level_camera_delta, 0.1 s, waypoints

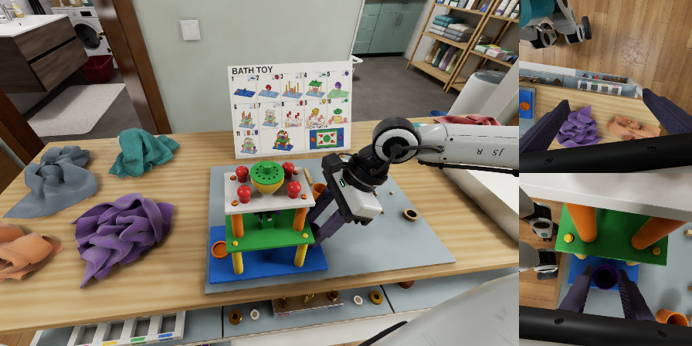R 117 450 292, -37 93 -4, -12 0 99, 43. L -407 164 20, 0 100 0, -91 0 -41, 128. Base. Head -24 43. Camera 519, 0 68 73, 100 0 0

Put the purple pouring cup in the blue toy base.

R500501500500499500510 L500500500 B500500500 E499500
